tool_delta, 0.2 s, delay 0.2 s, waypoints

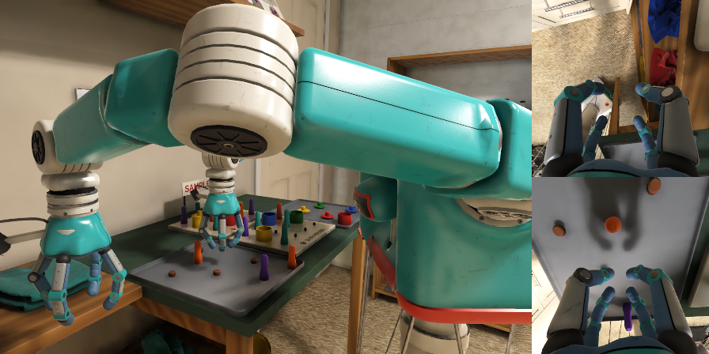R -101 295 804, 0 100 1, 99 0 17, 28, tips 0 -20 123, 20 0 123, 0 21 123, -20 0 123. L -252 252 453, 0 100 0, -100 0 -5, 60, tips 0 37 123, 37 0 123, 0 -37 123, -37 0 123. Base. Camera 363, 0 16 99, 100 -1 0

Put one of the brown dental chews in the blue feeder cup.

R467488518500500497501t500500500i500500500m500500500r500500500 L500500499501501499501t500501500i501500500m500500500r500500500 B500500501
